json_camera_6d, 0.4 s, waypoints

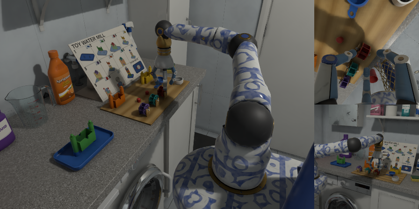R 35 -98 1046, 3 84 53, 88 23 -41, 56, tips 0 -36 147, 31 18 147, -31 18 147. Base. Camera 559, -2 -84 -54
{"arm": {"position": [0.035, -0.098, 1.046], "rotation": [0.472, -0.482, 0.739, 0.881, 0.233, -0.411], "gripper": 0.056, "thumb": [0.000, -0.036, 0.147], "index": [0.031, 0.018, 0.147], "middle": [-0.031, 0.018, 0.147]}, "base": [0.000, 0.000, 0.000]}

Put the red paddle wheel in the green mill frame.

{"arm": {"position": [0.035, -0.085, 1.053], "rotation": [0.472, -0.481, 0.739, 0.881, 0.233, -0.411], "gripper": 0.056, "thumb": [0.000, -0.036, 0.147], "index": [0.031, 0.018, 0.147], "middle": [-0.031, 0.018, 0.147]}, "base": [0.000, 0.000, 0.000]}
